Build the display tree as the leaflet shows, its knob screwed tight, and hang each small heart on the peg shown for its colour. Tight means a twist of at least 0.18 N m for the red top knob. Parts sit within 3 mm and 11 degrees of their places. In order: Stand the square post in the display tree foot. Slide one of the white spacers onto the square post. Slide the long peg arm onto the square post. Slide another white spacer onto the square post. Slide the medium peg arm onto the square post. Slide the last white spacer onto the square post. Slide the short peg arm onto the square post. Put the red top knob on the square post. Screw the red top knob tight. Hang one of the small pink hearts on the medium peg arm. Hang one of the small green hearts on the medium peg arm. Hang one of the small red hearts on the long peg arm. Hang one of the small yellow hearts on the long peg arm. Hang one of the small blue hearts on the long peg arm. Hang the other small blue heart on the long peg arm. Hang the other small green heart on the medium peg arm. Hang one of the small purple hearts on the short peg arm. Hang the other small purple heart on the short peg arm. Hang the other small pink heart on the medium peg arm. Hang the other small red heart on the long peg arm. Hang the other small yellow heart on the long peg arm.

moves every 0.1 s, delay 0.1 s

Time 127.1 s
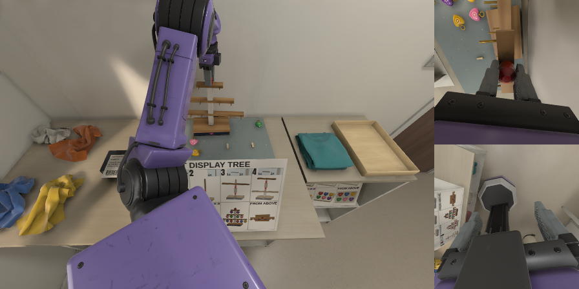C552 R597584237500600500554500416094e575516157 L495606417500600500538500593028e488528336 E557552

L500499500500545500500
L500499500500532500500
L500499500500518500500
hold
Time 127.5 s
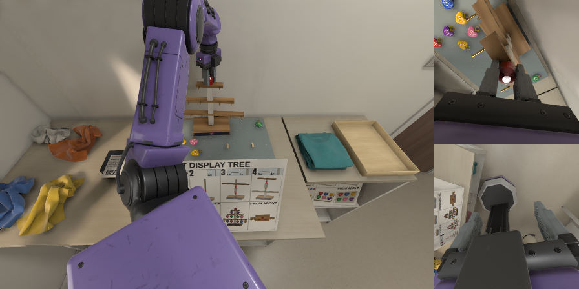C552 R597584237500600500554500416094e575516156 L495606417500600500571500570028e484527337 E557552

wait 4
L501499499
hold
hold
hold
L500499499500500500514
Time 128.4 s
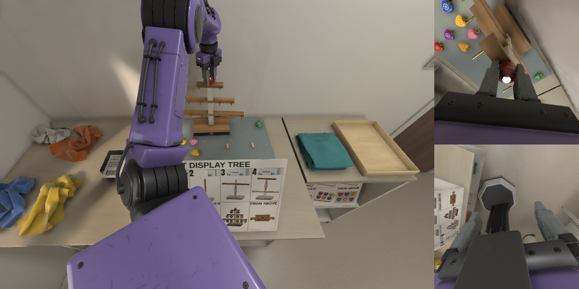C552 R597584236500600500554500416094e575516156 L495606417500600500572500569028e484527337 E557552

L500499499500500500509
hold
hold
L500500500500496500500
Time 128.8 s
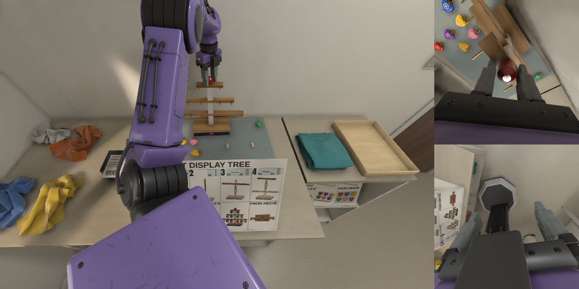C552 R597584237500600500554500416094e575516157 L495606417500600500572500569037e484527337 E557552

L500500500500476500500
L500500500500452500500e518502497
L500499500500433500500
L500500500500425500500
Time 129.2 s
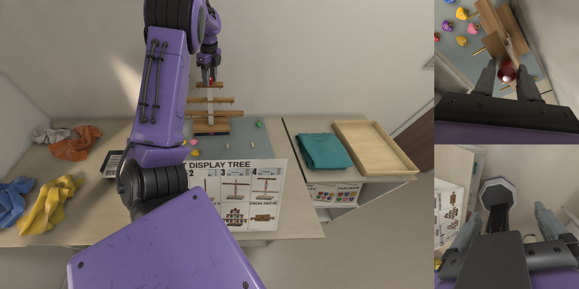C552 R597584237500600500554500416094e575516157 L495606417500600500547500588037e488527336 E557552

L500499500500423500500
L500500500500423500500
L500500500500424500500e521507498
L500500500500424500500
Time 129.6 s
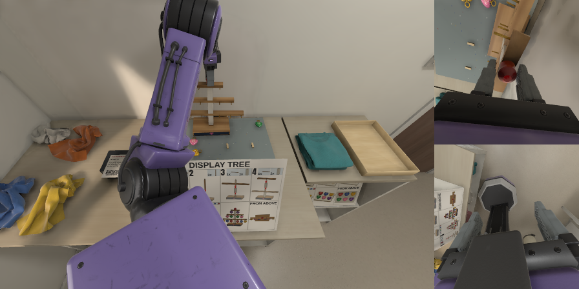C552 R597584237500600500554500416094e575516157 L495605417500600500461500592037e494529336 E557552

L500500500500424500500
L500500500500423499500
L500500500501423499500e515507499
L500500500500423500500
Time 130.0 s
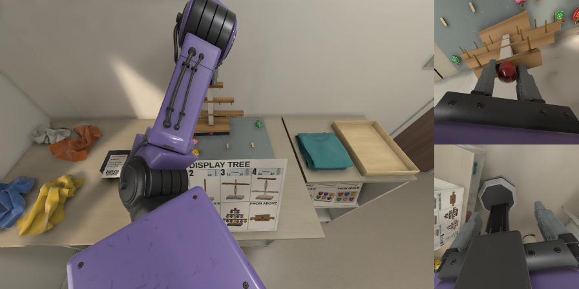C552 R597584237500600500554500416094e575516157 L495606417500600500404500528037e500531335 E557552

L499500499500423500500
L500500500500423500500e512508500
L500499500500424500500
L500500500500424500500
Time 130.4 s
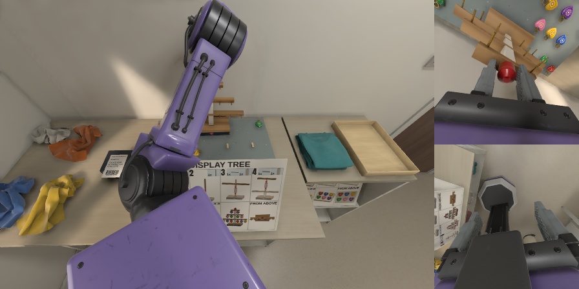C552 R597584237500600500554500416094e575516157 L495606417500600500418500443037e504534335 E557552

L500500500501424499500e509506499
L500500500501427499500
L500500499501448500500
L500499499500471500500
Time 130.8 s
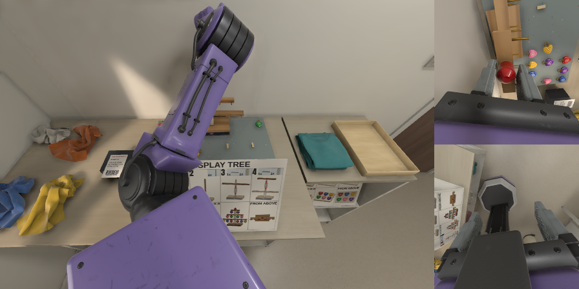C552 R597584237500600500554500416094e575516157 L495605417500600501489501401037e507536335 E557552

hold
hold
hold
hold
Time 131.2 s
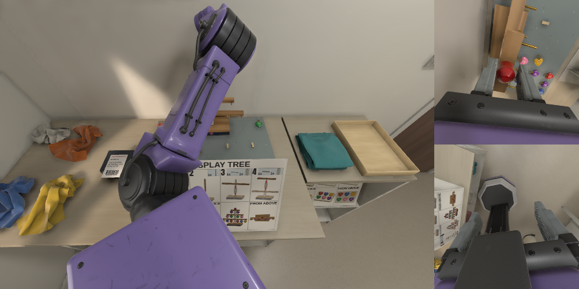C552 R597584237500600500554500416094e575516157 L495605417500600501505501400037e507536335 E557552

L500500500
hold
L500501501
hold
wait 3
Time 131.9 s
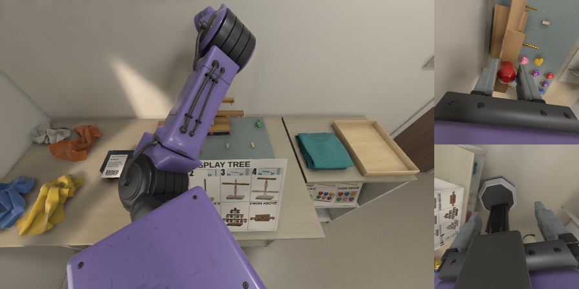C552 R597584237500600500554500416094e575516157 L495606417500600500505500400037e507536335 E557552

L500500499500500500484
hold
hold
hold
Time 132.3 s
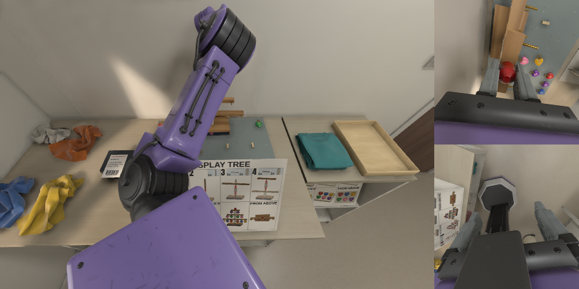C552 R597584237500600500554500416094e575516157 L495606417500600501505501400028e507536335 E557552

L500500500500513500500
L500500500500536500504e498499501
L500500500500558500500
L500500500500571500500
L500500500500574500500e492494501
